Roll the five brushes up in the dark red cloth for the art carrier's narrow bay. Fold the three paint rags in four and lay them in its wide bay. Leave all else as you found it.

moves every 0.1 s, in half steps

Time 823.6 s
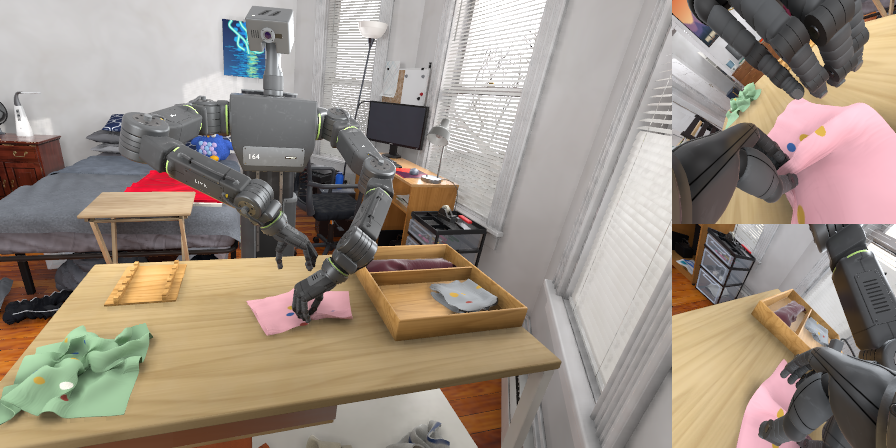C522 R483603432500600500597500526056t513505604i518573605m503574605r489574602l477574592e394534442 L493622409497600499597503526000t514469603i517457605m504456605r490461603l477460592e534555481

Lt505464478
Li498521488m501513493
Lt505464478i498522488m501514493
hold
Li498523488
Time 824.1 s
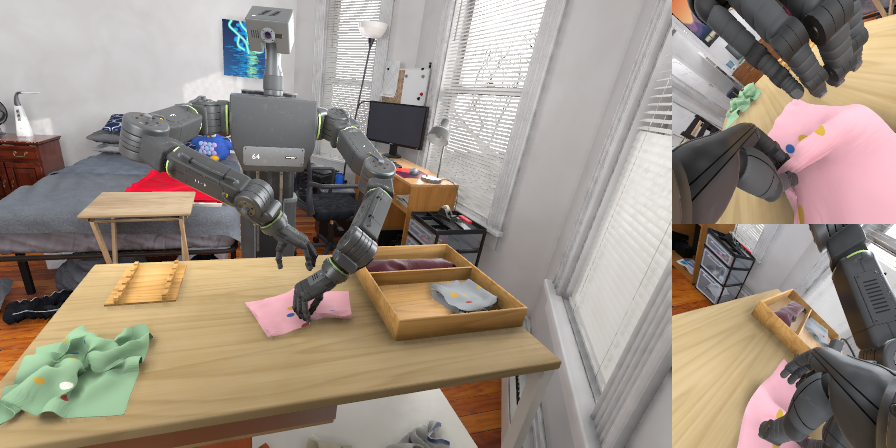C522 R483603432500600500597500526056t513505604i518573605m503574605r489574602l477574592e394534442 L493622409497600499597503526000t514469603i517457605m503457605r490461602l477460592e534555481

Lt505463477
Li498523488m502514493
hold
Li498523488
L498500502t505461476i498524487
L498496502m502514492
L498490502502500498500
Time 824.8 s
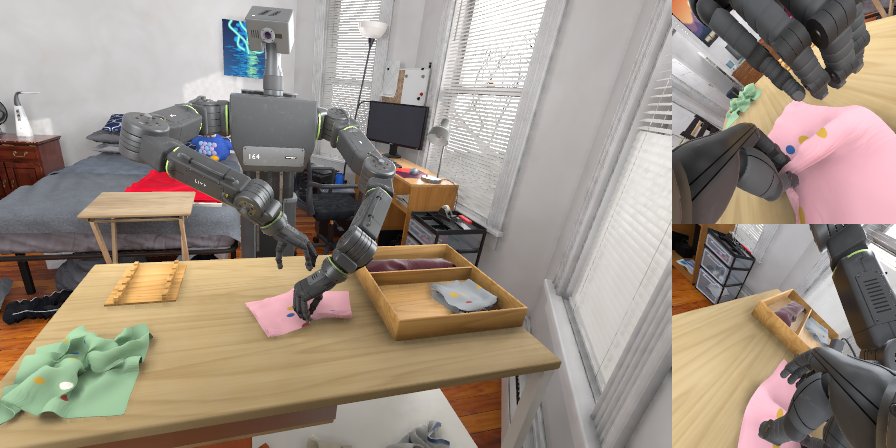C522 R483603432500600500597500526056t513505604i518573605m503574605r489574602l477574592e394534442 L493621409497600499597503526000t514470604i517458606m503458606r490461602l477460592e534555481

L498484502
L498474502502498498500
L499468504
L499464504502500498500
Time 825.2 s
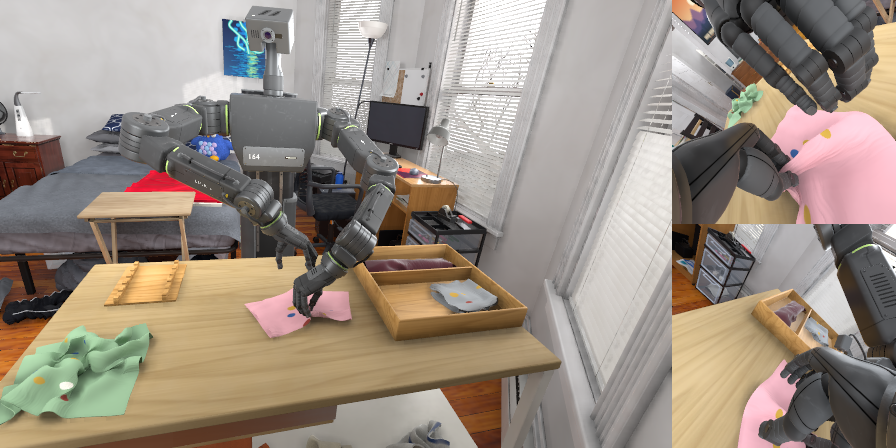C522 R483603432500600500597500526056t513505604i518573605m503574605r489574602l477574592e394534442 L493617409499600500596501526000t514470604i517457606m504458606r490461602l477460592e535553481

L501464504
L500464502502500498500
L498470502
L498478502
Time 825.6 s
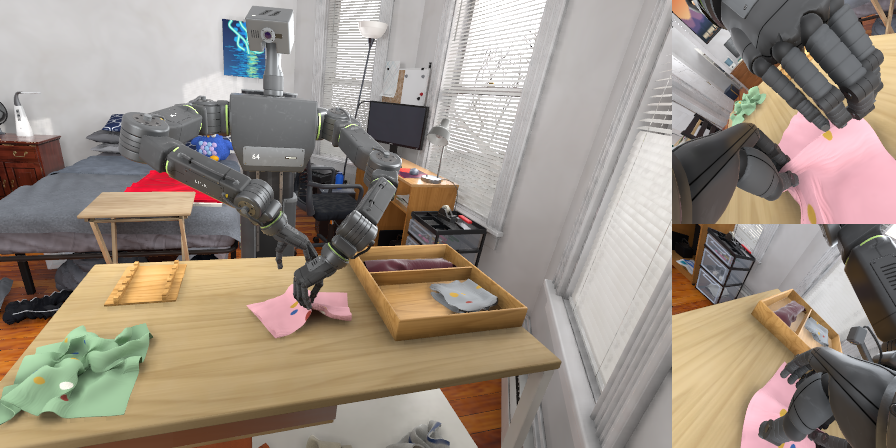C522 R483603432500600500597500526056t513505604i518573605m503574605r489574602l477574592e394534442 L493612409500600501597500526000t514470604i517457606m504458606r490461602l477460592e537550481

hold
hold
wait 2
R502502500498500500500t500497500i500503500m500503500r500503500l499504499
R507508495
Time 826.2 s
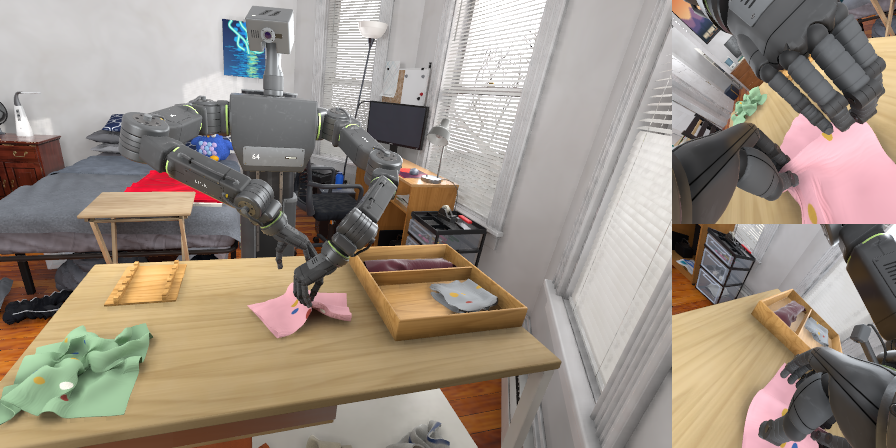C522 R483603432500600500597500526057t513505604i518574605m503574605r489575602l477575592e394534442 L493611409500600501597500526000t514470604i517457606m504458606r490461602l477460592e537549481

R512518488496500499500l500503499
R515524483496500499500
R515528481494500499500
R513530483
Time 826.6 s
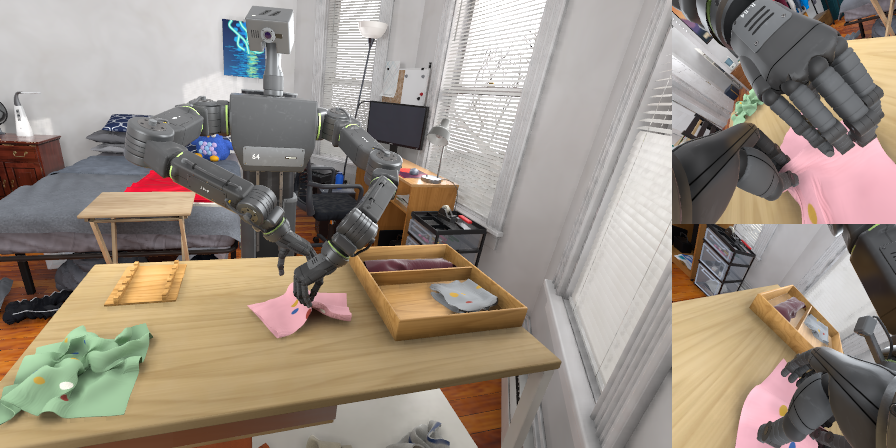C522 R485607430500600498597500526061t512502604i518576605m503577605r489577602l477578591e397537442 L493611409500600501597500526000t514470604i517457606m504458606r490461602l477460592e537549481

R510530488
R507530493498500498500
R504530497499500496500
R502530498
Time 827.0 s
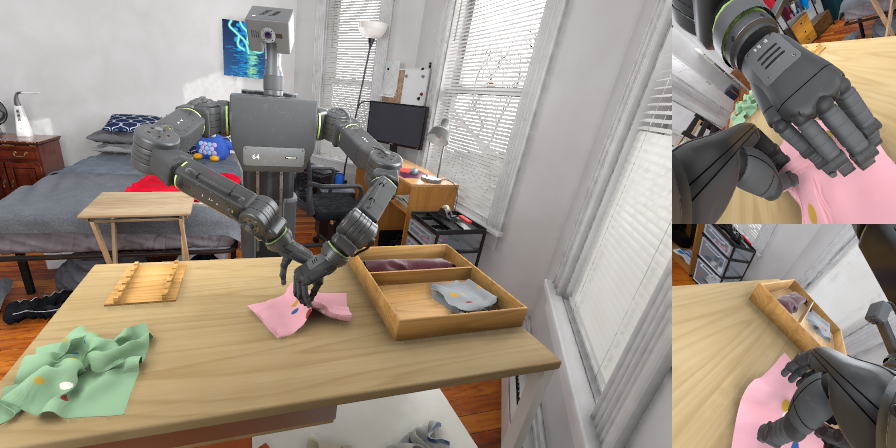C522 R487612428501600497597500526061t513502604i518576605m503577605r489577602l477578591e399541443 L493611409500600501597500526000t514470604i517457606m504458606r490461602l477460592e537549481

R500530498501500496500
R500528500
R498528502
R498526502
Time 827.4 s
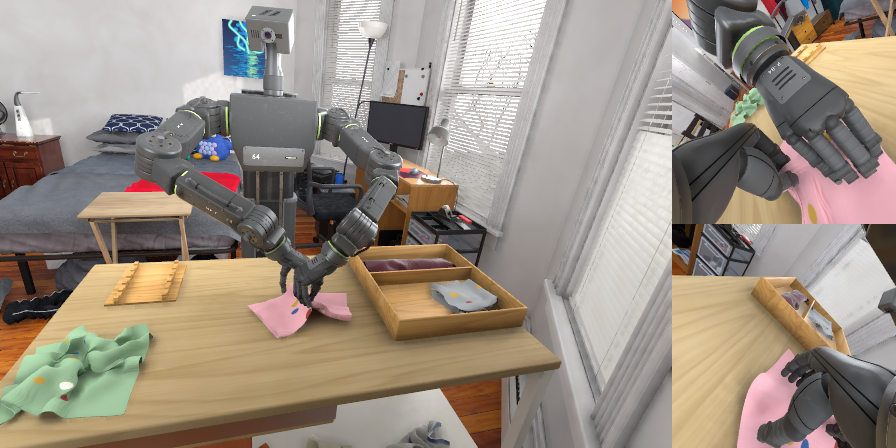C522 R487617427503600498597498526061t513502604i518576605m503577605r489577602l477578591e400546444 L493611409500600501597500526000t514470604i517457606m504458606r490461602l477460592e537549481

R498522502
R500516502
R500510502
hold
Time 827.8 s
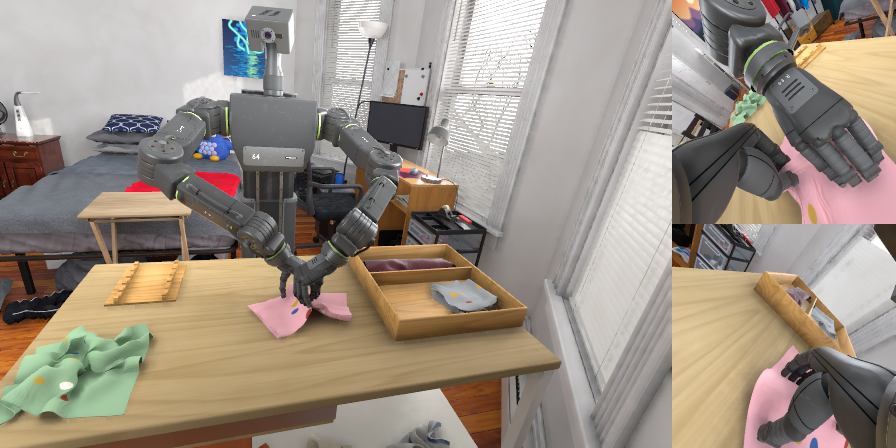C522 R487621427503600497597498526061t513502604i518576605m503577605r489577602l477578591e400548444 L493611409500600501597500526000t514470604i517457606m504458606r490461602l477460592e537549481

hold
hold
hold
R500502500
R500506500
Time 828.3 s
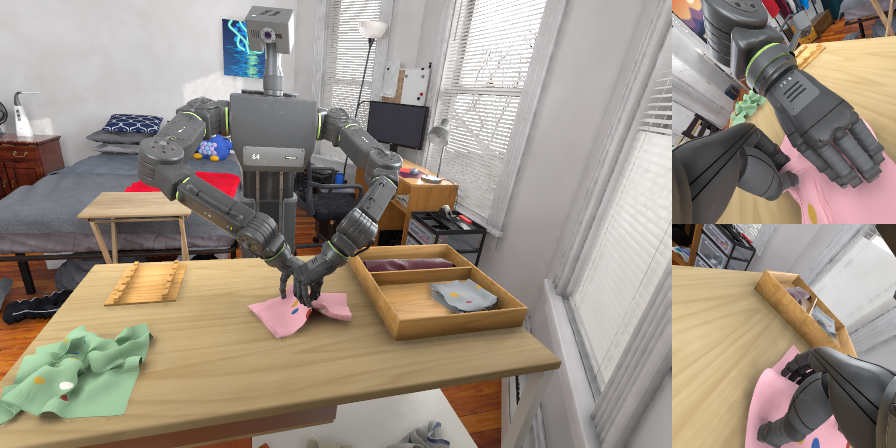C522 R487621427503600497597498526061t513502604i518576605m503577605r489577602l477578591e400548444 L493611409500600501597500526000t514470604i517457606m504458606r490461602l477460592e537549481

R500508500
R500510500
R498510500
hold
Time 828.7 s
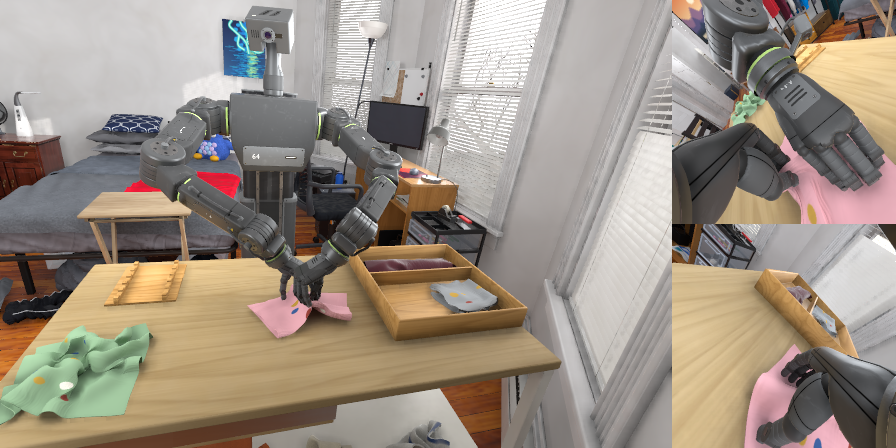C522 R487622427503600497597498526062t513501604i518576605m503577605r489577602l477578591e401549444 L493611409500600501597500526000t514470604i517457606m504458606r490461602l477460592e537549481

R498506500
R498504500500500498500m500500501
Rt499501501
hold
hold
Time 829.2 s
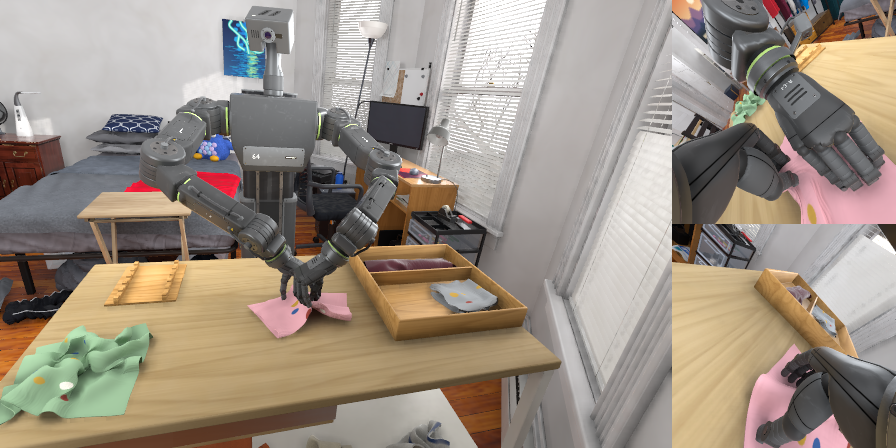C522 R488622427503600497597498526062t513502605i518576605m503576606r489577602l477578591e401549444 L493611409500600501597500526000t514470604i517457606m504458606r490461602l477460592e537549481

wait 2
R498504500
Rt498501500
L498498502
hold
Rm501501499
hold
Rt498502499
hold
Rm499500500
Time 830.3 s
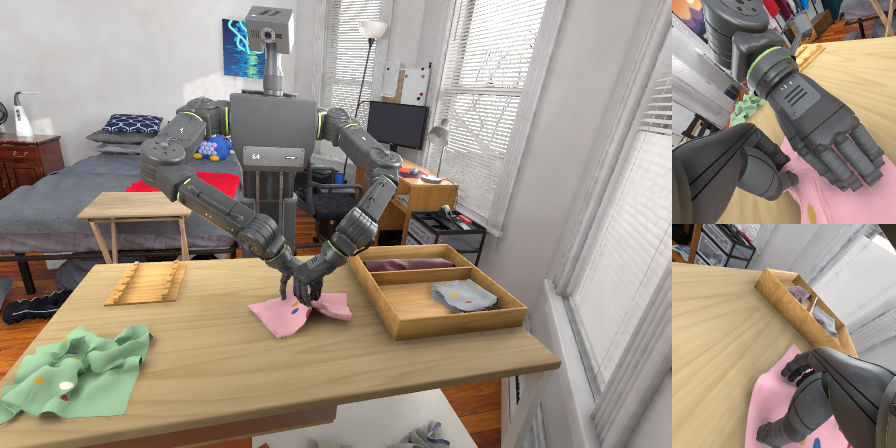C522 R487622427503600497597498526062t513502604i518576605m504577605r489577602l477578591e401549444 L493611409500600501597500526000t514470604i517457606m504458606r490461602l477460592e537549481

R498504500500500500500t498502500
R498504500500500502500
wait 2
Rm500499501
Rt498501501
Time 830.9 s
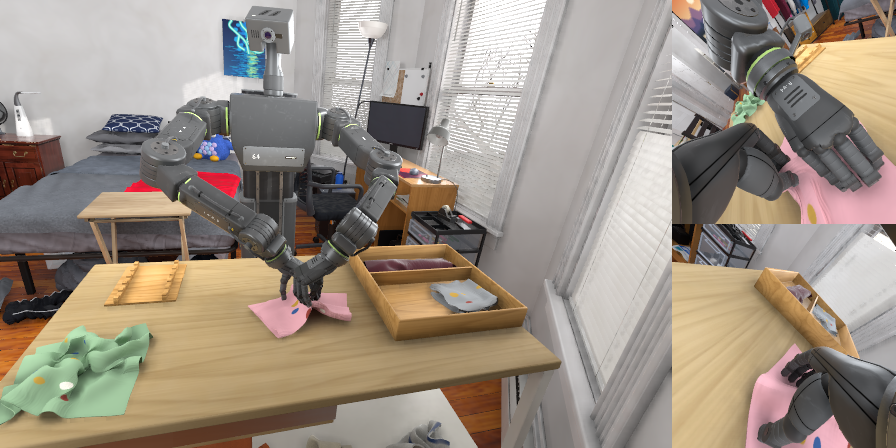C522 R487622427502600497597499526062t512502604i518577605m503577605r489577602l477578591e401549444 L493611409500600501597500526000t514470604i517457606m504458606r490461602l477460592e537549481

Ri500500501
Rt499501501
hold
Rt499499500i500502500
Rt500504500i500499500m500499500r500495500l500496501
Rt501511500i500495500m500497500
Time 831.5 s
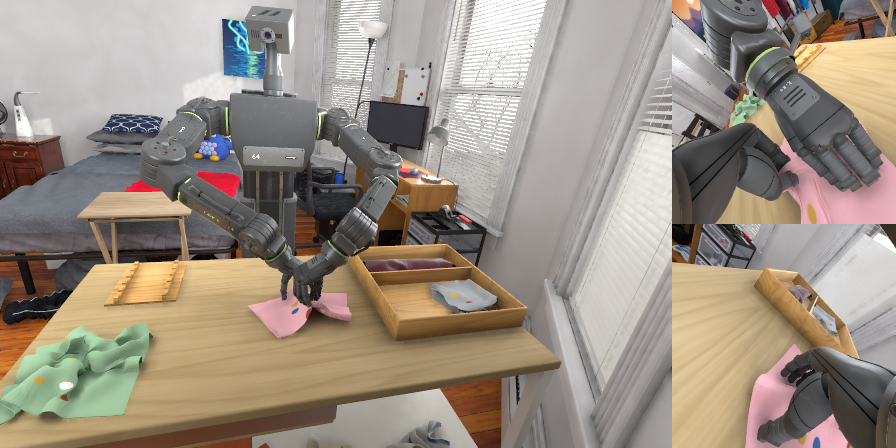C522 R487622427502600497597499526061t512503605i518576606m503577606r489576602l477577591e401549444 L493611409500600501597500526000t514470604i517457606m504458606r490461602l477460592e537549481

Rt501522498i499490500m500494499
R498504502t503536493i499481499m500489499r500498500l500498500
Rt504541486i499477496m500486497r500495500l500495500
Rt504533485i500475494m500483497r500490500l500490500
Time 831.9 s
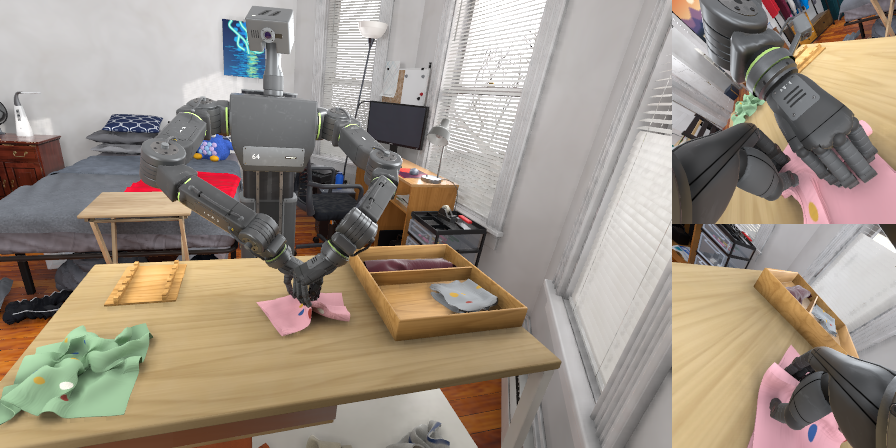C522 R488622427502600497597499526015t515536599i517561605m503566604r489571602l477572592e401549444 L493611409500600501597500526000t514470604i517457606m504458606r490461602l477460592e537549481

Rt502520489i500479493m500483497r500486500l500487500
R496502503t501511495i500483495m500487498r500486500l500487500
Rm500490498r500489500l500490500
R496504503t501509496m501491498r500493500l500493500
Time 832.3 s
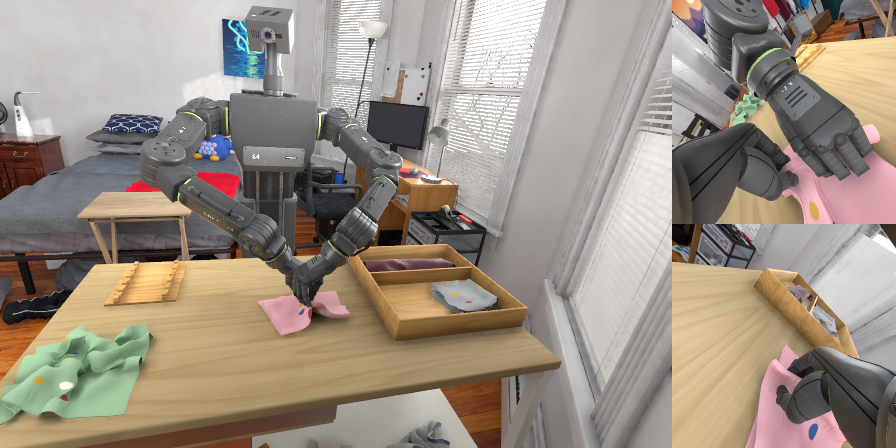C522 R488622427502600497597498526000t515543596i517555604m503555604r489555602l477556592e401549444 L493611409500600501597500526000t514470604i517457606m504458606r490461602l477460592e537549481

Rt500506498i500486495m501492498r500495500l500495500
R498506500t499500501i500489497m500494499
Rt498495503i501492498m500496499
Rt498493504i501494499r500498500l500499500
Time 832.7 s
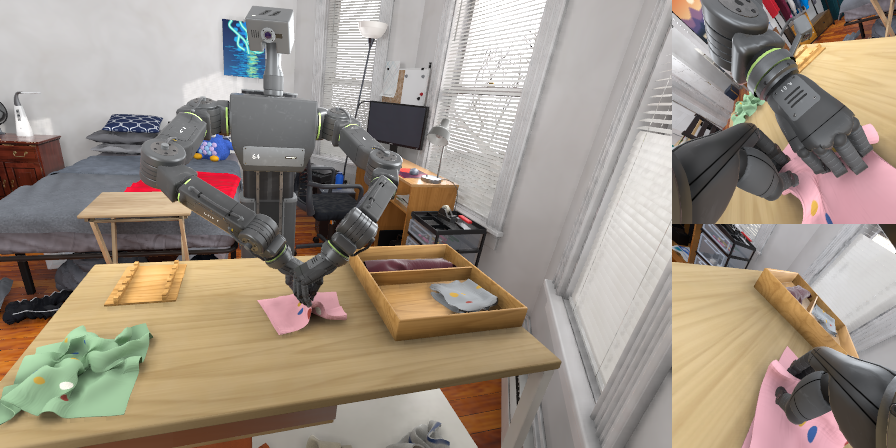C522 R488622427502600497597498526000t515541598i517554604m503553604r489551602l477552592e401549444 L493611409500600501597500526000t514470604i517457606m504458606r490461602l477460592e537549481

Rt498491505i500496500m500498500r500498500l500499500
R496504503t498492503i500499500m500499500l500499500
Rt499494503m500500501r500498500l500498500
Rr500498500
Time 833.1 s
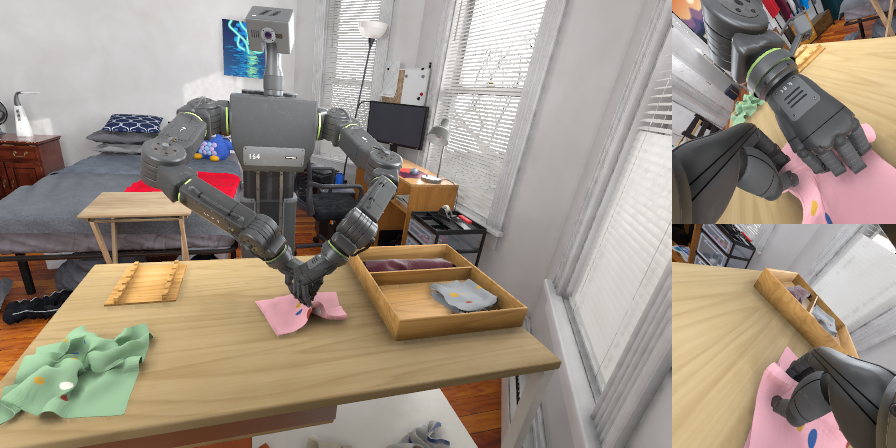C522 R488622427502600497597498526007t513531603i517552604m503551605r489549603l477550592e401549444 L493611409500600501597500526000t514470604i517457606m504458606r490461602l477460592e537549481

R496506501t500497502i500500501
Rl500499500
Rr500498499l500499500
Rm500499500l500498500
R496506501
hold
Rm500499500r501499500
hold
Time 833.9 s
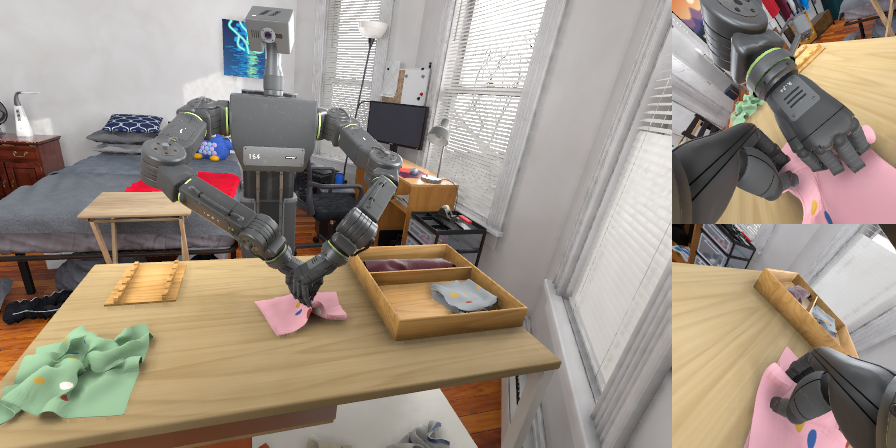C522 R488622427502600497597498526007t513531604i517551605m503550605r489546602l477547592e402549444 L493611409500600501597500526000t514470604i517457606m504458606r490461602l477460592e537549481

hold
Ri500499500r500499500
R498500502500500500500t500501500i500498500m500499500
Rt501513495i500491498m500495499
R496504501t503526487i499484494m500491497l500499500
Rt505534478i499479490m501489494r500499500
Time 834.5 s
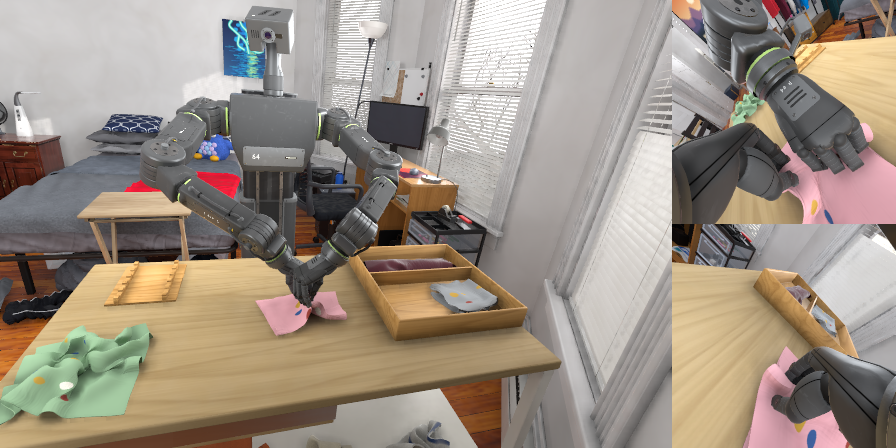C522 R488622427503600498597498526001t513534603i517548605m503548605r490546602l477547592e401549444 L493611409500600501597500526000t514470604i517457606m504458606r490461602l477460592e537549481

R496504503498500502500m501489494r500498500l500498500
R496502503
Rt505533478
Ri499480490m500488494r500497499l500499500
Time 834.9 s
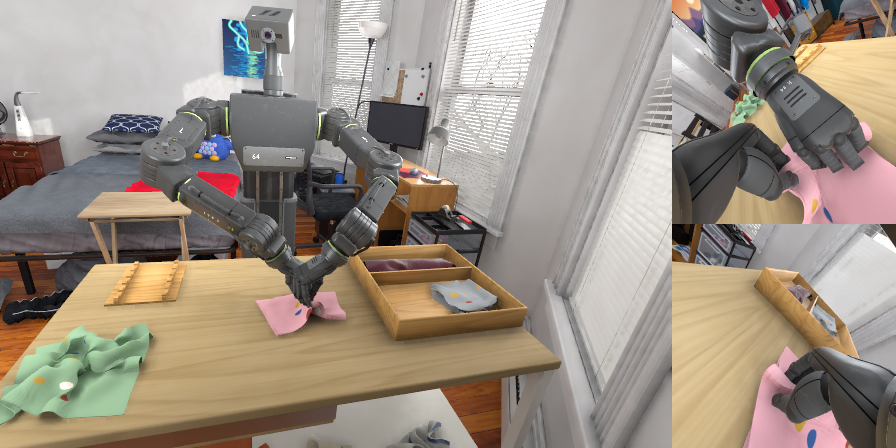C522 R487622427502600497597499526001t513535603i517548605m503548605r489545603l477545592e401549444 L493611409500600501597500526000t514470604i517457606m504459606r490461602l477460592e537549481

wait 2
R498498502t505534478i499479490l500499500
R498492502 L500498502
R498482502498500500500
R499472504m501487495 L500496502
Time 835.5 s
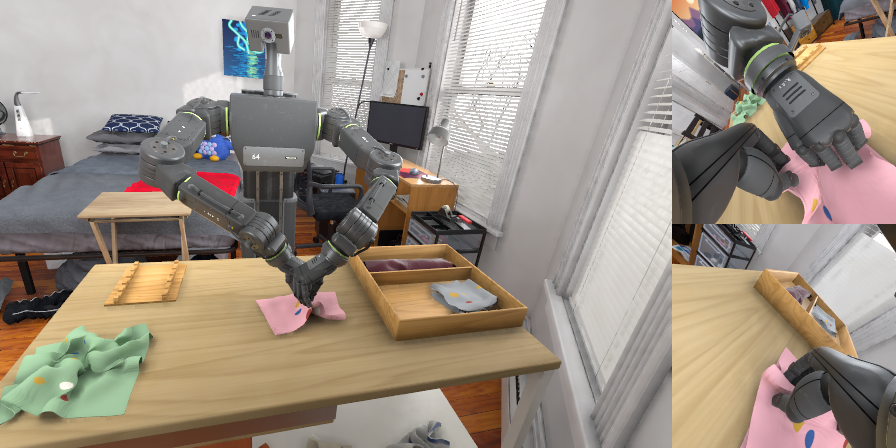C522 R487620427502600497597499526001t513535603i518548605m503548605r489544602l476545592e401548444 L493611409500600501596500526000t514470604i517457606m504458606r490461602l477460592e537549481

R499466504496500501500l500499499
R501464506m501487494r500498500 L499494504m501514492
R501464504496500501500t505535477i498478489r500497500l500499500 L498492502498500498500
R501466504 L500488502
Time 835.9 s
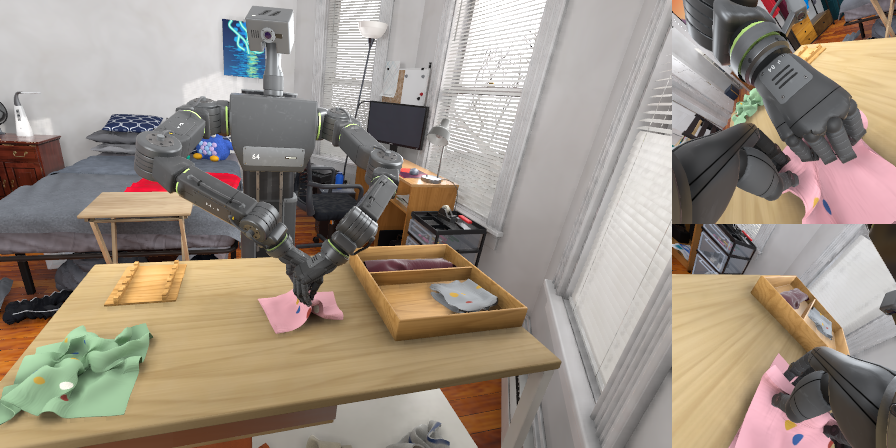C522 R488615427501600495597500526000t514535603i518548605m501547605r489544603l476544592e400544443 L493610409500600500597500526000t514470604i517457606m504459606r490461602l477460592e538549481

R500466502496500499500 L500484500
R500468500 L502480498498500498500
R502466498e499478496 L502474498496500499500t505460475
R502464498 L501470496
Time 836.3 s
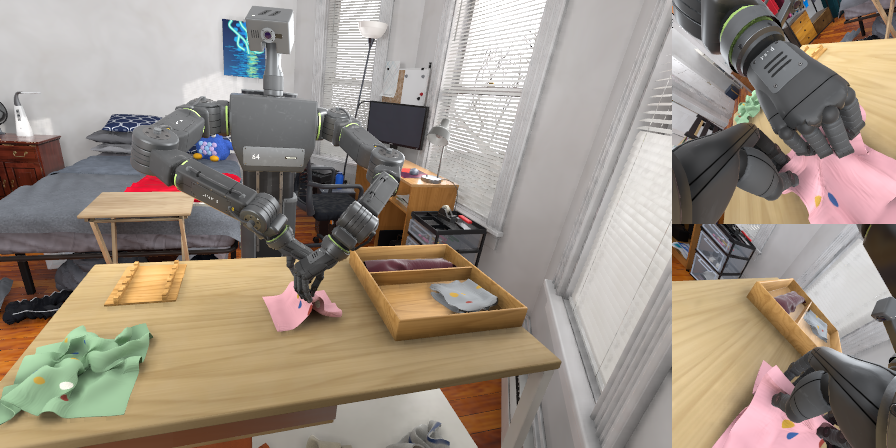C522 R488610426502600493597500526000t514535603i518548605m501547605r489543603l476544592e399541443 L493607408501600499597499526000t514470604i517457606m504459606r490461602l477460592e538547481

R503460495l501499500 L501466496
R503458495 L501464494i497525486
R503458493 L501464494498500500500
R501462494 L503464493m501515492
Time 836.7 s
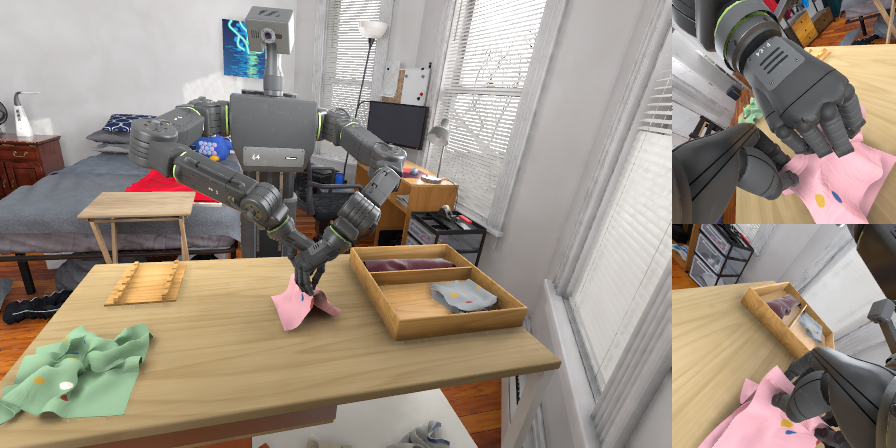C522 R488603425502600493597500526000t514535603i518548605m501547605r489543603l477544592e399537442 L494602407501600498596500526000t514470604i518457606m504458606r490461602l477460592e539545481

R501470496 L501470496
R502478498 L502478498
hold
R500492500 L500494502m501515491
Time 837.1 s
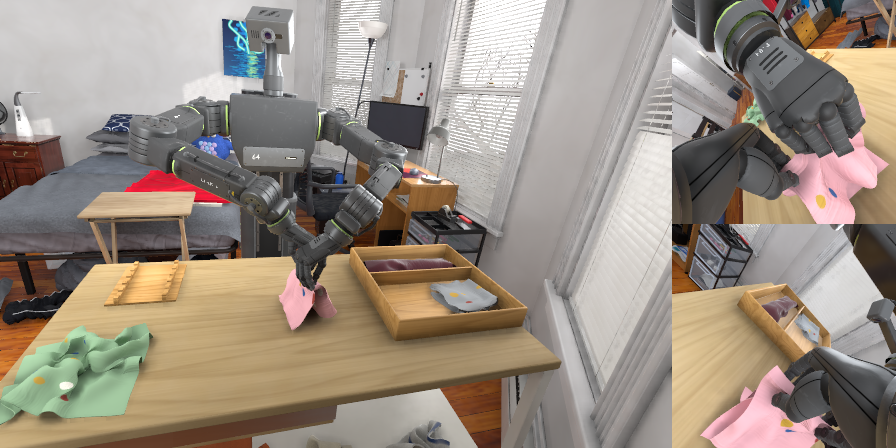C522 R489600424502600493597500526000t514535603i518548605m501547605r489543603l477544592e398536442 L494598406501600497596500526000t514470604i518457606m504459607r490461602l477460592e539543480

hold
hold
hold
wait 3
R500494502 L500494502498500498500
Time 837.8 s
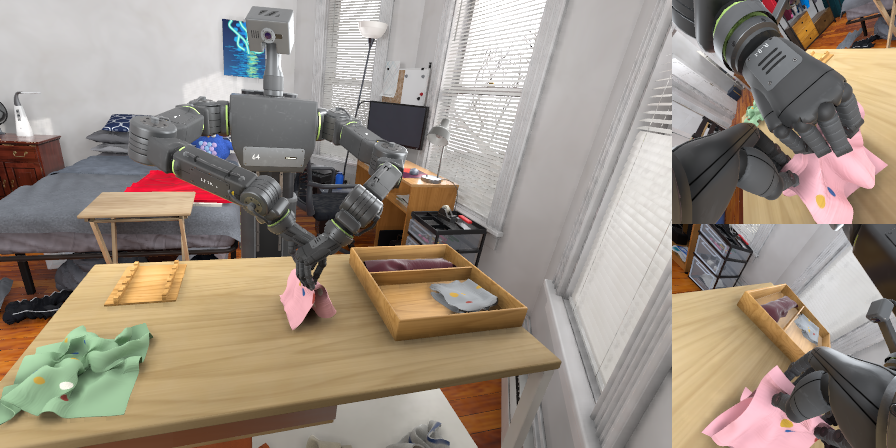C522 R489600424502600493597500526000t514535603i518548605m501547605r489543603l477544592e398535442 L494598406501600497596500526000t514470604i518457606m504459607r490461602l477460592e540543480

R502488502 L504488499
R506480501 L507480497
R508472501 L511472494498500498500
R512466498 L513466494
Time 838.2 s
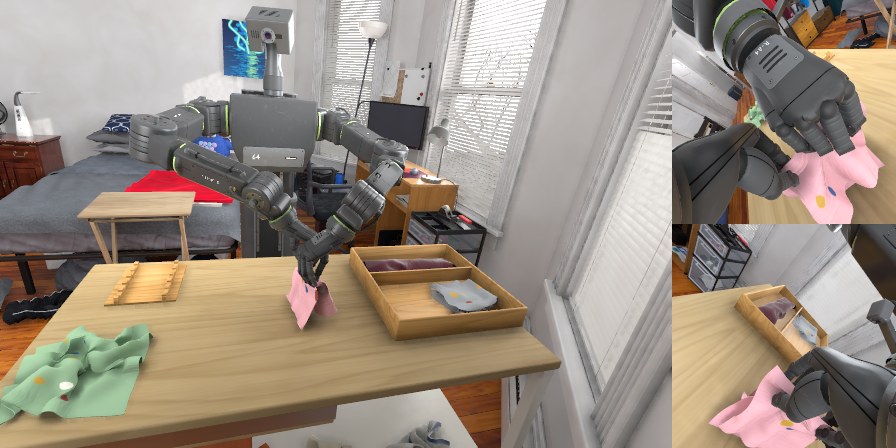C522 R490597424502600493597500526000t514535603i518548605m501547605r489543603l477544592e399534442 L495595405502600496596499526000t514470604i518457606m504459607r490461602l477460592e540542480

R512462498e512478500 L515462491496500499500
R512462498 L515462491
R512462498 L513464492496500499500
R508470501 L511472494
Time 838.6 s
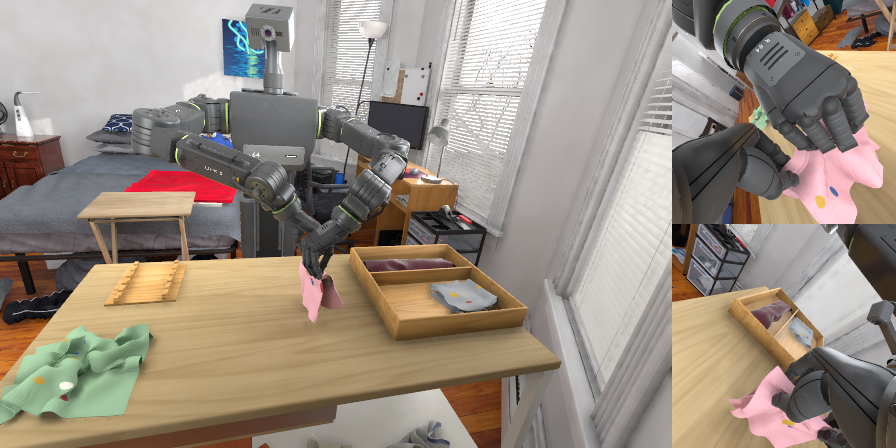C522 R492591423502600493597500526000t514535603i518548605m501547605r489543603l477544592e401531442 L498589403502600495596500526000t514470604i518457606m504459607r490461602l477460592e540538480

R506476501 L507478497
L506488499498500500500
hold
L500498502
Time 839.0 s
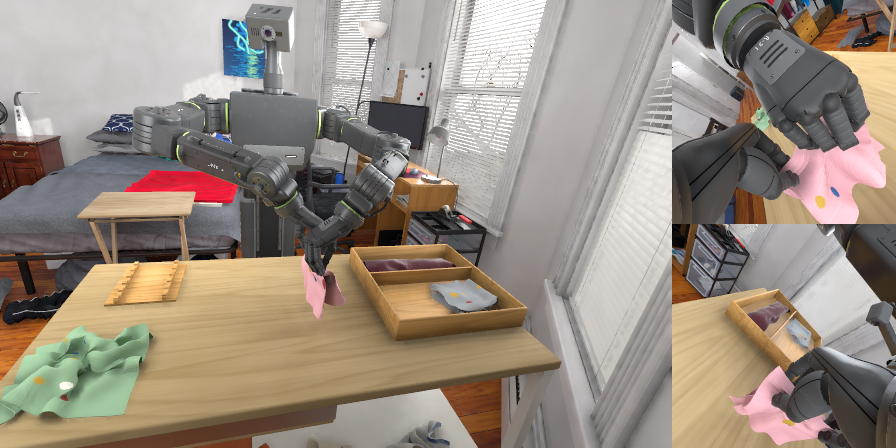C522 R493589423502600493597500526000t514535603i518548605m501547605r489544603l476544593e401530441 L499587402502600494596500526000t515470604i518457606m504459607r490461602l477460592e541537480

R499498504
hold
hold
hold
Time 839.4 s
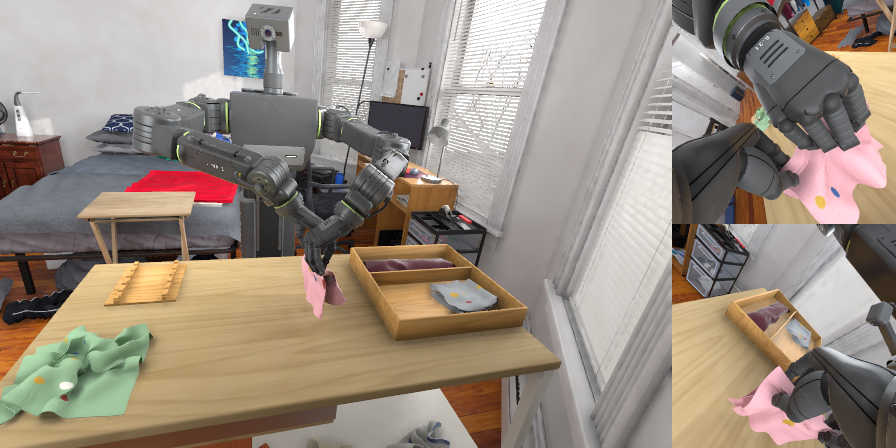C522 R493589423502600493597500526000t514535603i518548605m501547605r489544603l476544593e402530441 L499587402502600494596500526000t515470604i518457606m504459607r490461602l477460592e541537480

hold
hold
hold
hold
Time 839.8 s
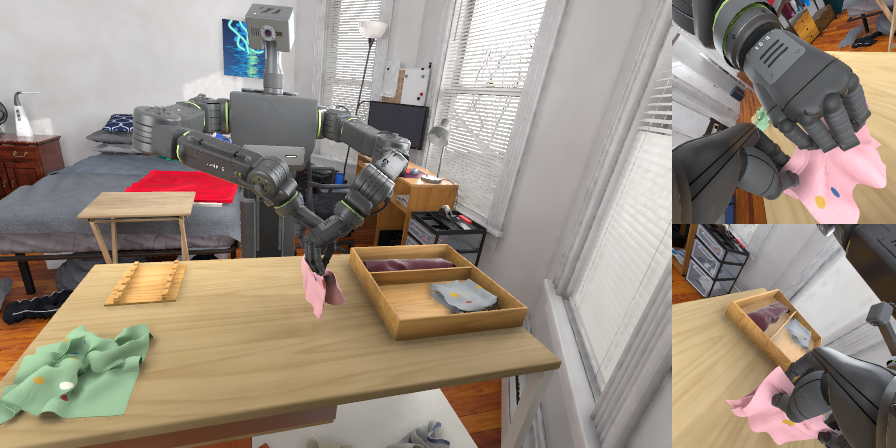C522 R493589423502600493597500526000t514535603i518548605m501547605r489544603l476544593e402530441 L499587402502600494596500526000t515470604i518457606m504459607r490461602l477460592e541537480

hold
hold
hold
hold
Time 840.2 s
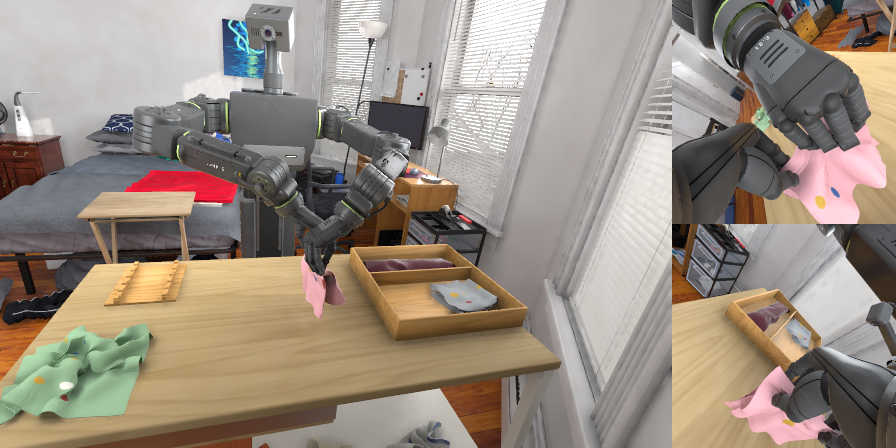C522 R493589423502600493597500526000t514535603i518548605m501547605r489544603l476544593e402530441 L499587402502600494596500526000t515470604i518457606m504459607r490461602l477460592e541537480

hold
hold
hold
hold
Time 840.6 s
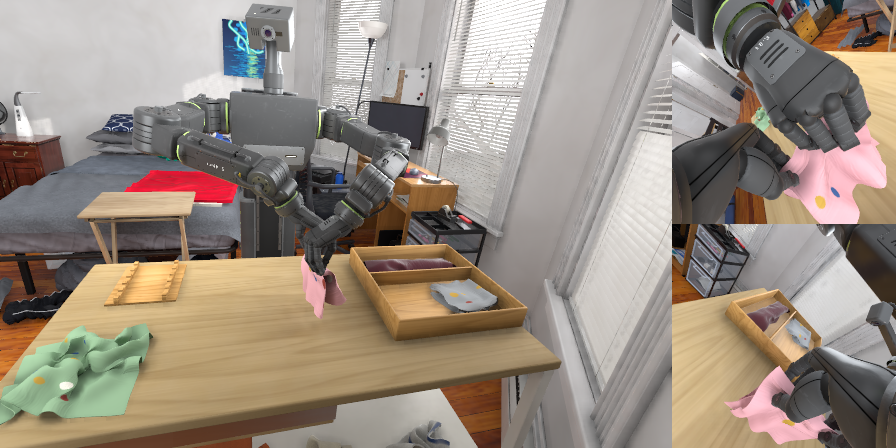C522 R493589423502600493597500526000t514535603i518548605m501547605r489544603l476544593e402530441 L499587402502600494596500526000t515470604i518457606m504459607r490461602l477460592e541537480

hold
hold
hold
hold
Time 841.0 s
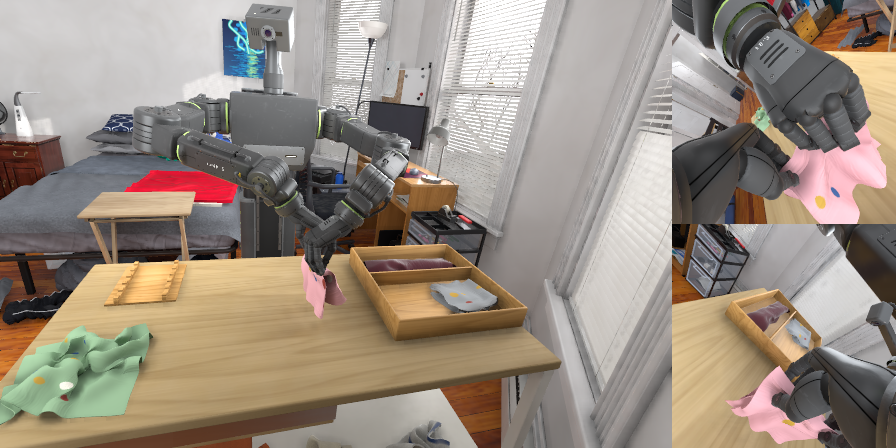C522 R493589423502600493597500526000t514535603i518548605m501547605r489544603l476544593e402530441 L499587402502600494596500526000t515470604i518457606m504459607r490461602l477460592e541537480

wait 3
R498506500 L500506500
R500514498498500500500 L502514498498500498500
R503524493 L503526495496500499500
R504530491 L505532493493500497500
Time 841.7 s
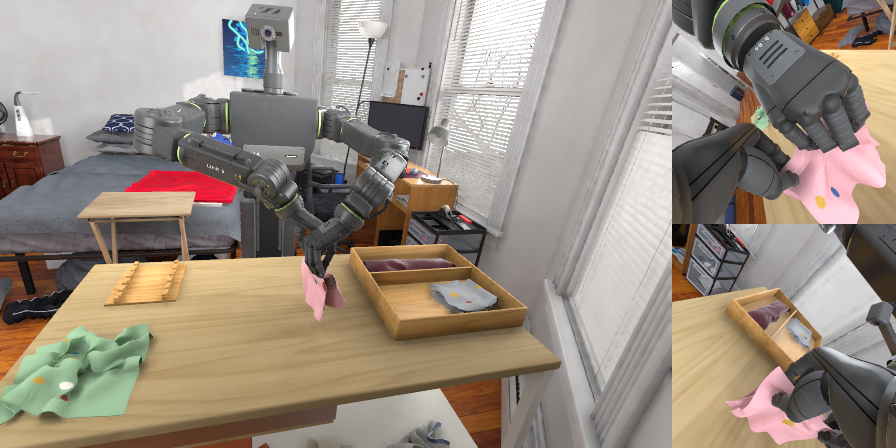C522 R493590422502600493597500526000t514535603i518548605m501547605r489544603l476544593e402531442 L499589402502600493596500526000t514470604i518457606m504459607r490461602l477460592e540538480

R504530491498500498500 L505532493
R503524493 L503526495
R502514498 L502516498
R500506500498502500500 L500508500
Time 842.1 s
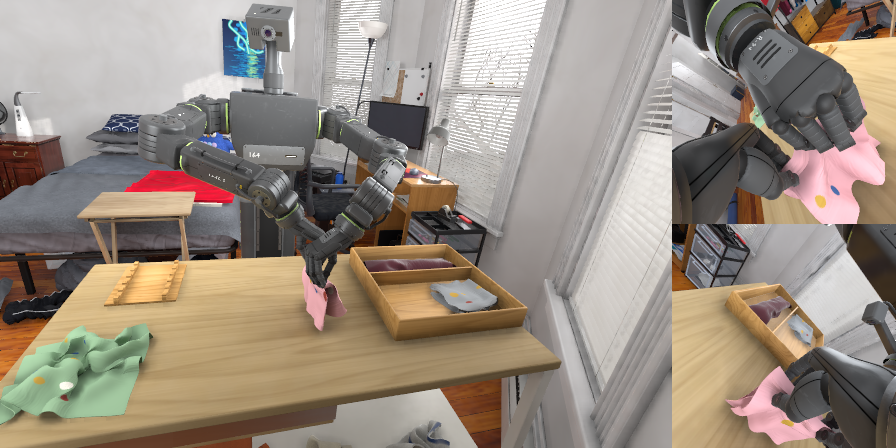C522 R494595420502600492597500526000t514535603i518548605m501547605r489544603l477544593e404534442 L500594400503600491596500526000t514470604i518457606m504459607r490461602l477460592e539540480

hold
L498500502498500500500
hold
hold
hold
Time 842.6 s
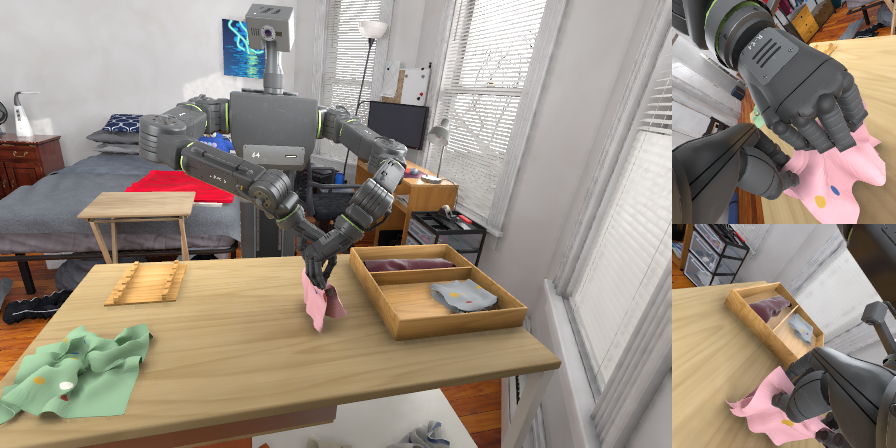C522 R494595420502600492597500525000t514535603i518548605m501547605r489544603l477544593e404534442 L500594400503600491596500526000t514470604i518457606m504459607r490461602l477460592e539541480

hold
L501498504 B500505500
B500517500
L503498504 B500532500
B500545500
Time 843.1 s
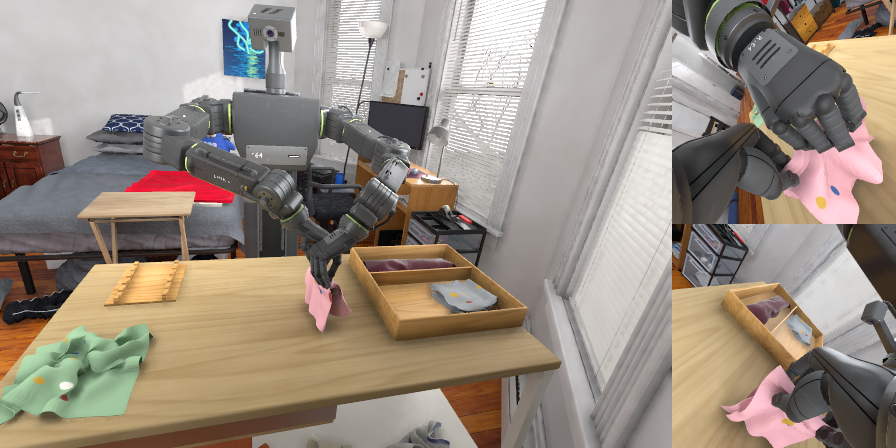C522 R498595421503600492597499525000t514535603i518548605m501547605r489544603l477544593e410534443 L504594402503600491596499526000t514470604i518457606m504459607r490461602l477460592e545541481

B500555501
B500559501
B500559500
B500553500
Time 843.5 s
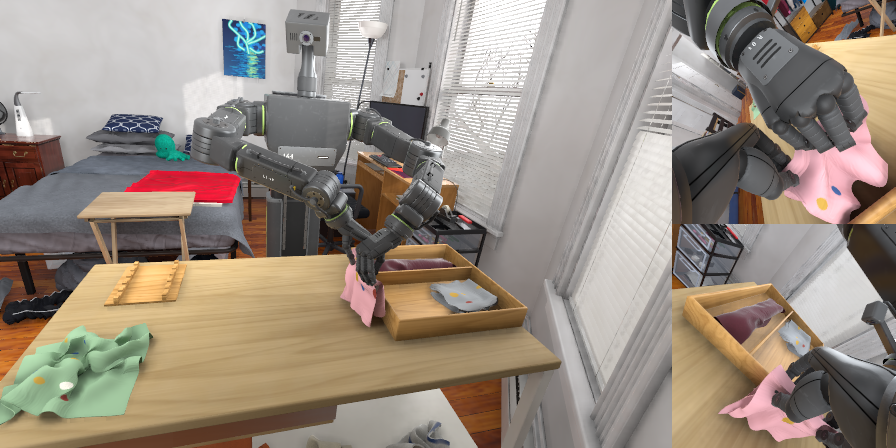C522 R523595428502600492597501526000t514535603i518548605m501547605r489544603l477544593e433534449 L529594408502600491596500527000t514470604i518457606m504459607r490461602l477460592e567541487

B500544500
B500530500
B500515500
hold
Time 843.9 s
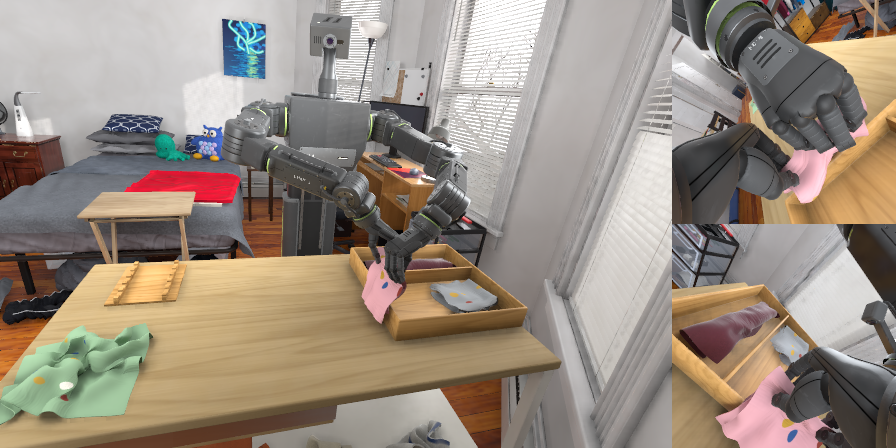C522 R537595432501600492597501525000t514535603i518548605m501547605r489544603l477544593e445534453 L542594412502600491596501527000t514470604i518457606m504459607r490461602l477460592e580541491

hold
hold
hold
hold
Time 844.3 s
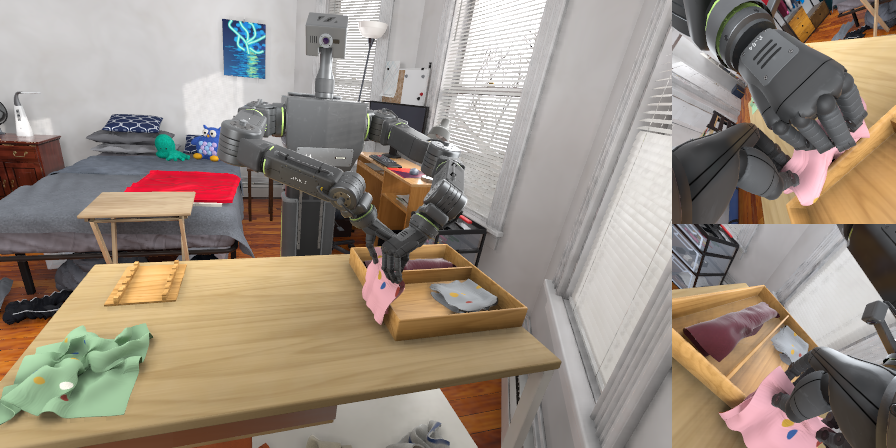C522 R535595431502600492597500526000t514535603i518548605m501547605r489544603l477544593e445534453 L541594411503600491596500527000t514470604i518457606m504459607r490461602l477460592e580541491

hold
hold
hold
hold
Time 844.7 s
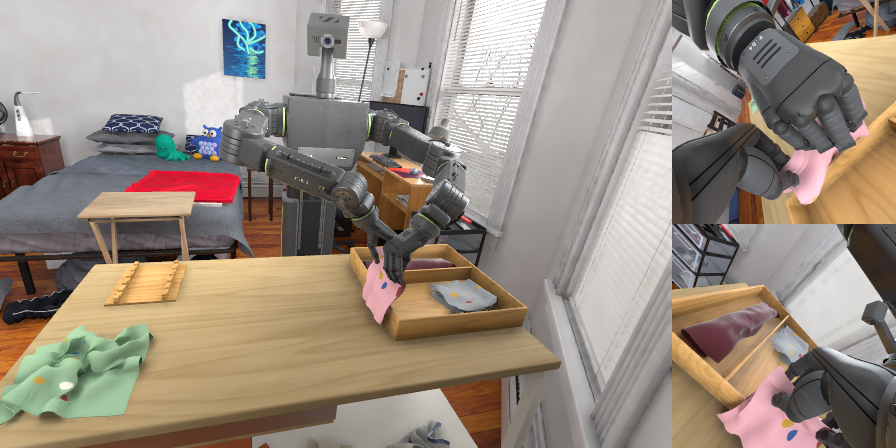C522 R536595431502600492597500526000t514535603i518548605m501547605r489544603l477544593e446534453 L541594411503600491596500527000t514470604i518457606m504459607r490461602l477460592e580541491

R503502504 L503502504
R509504504 L509506506
R518510507 L518512507
R524514510 L524516510
